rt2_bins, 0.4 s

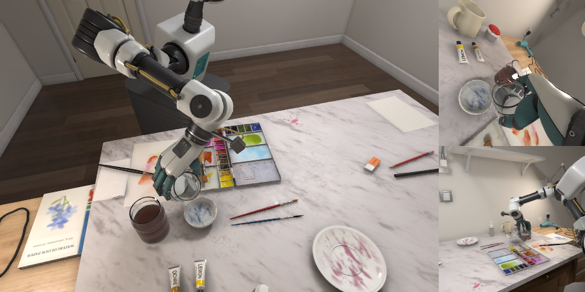R 449 -511 79, -12 -6 -99, -29 -95 9, 69, tips 17 6 125, 21 90 125, 4 90 126, -13 86 122, -28 81 109. Camera 747 -755 577, -41 58 -70, 84 54 -5

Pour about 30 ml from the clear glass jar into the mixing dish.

0 128 128 131 125 114 128 111 128 128 128 128 128 128 128 128 128 128 128 128 128 128 128
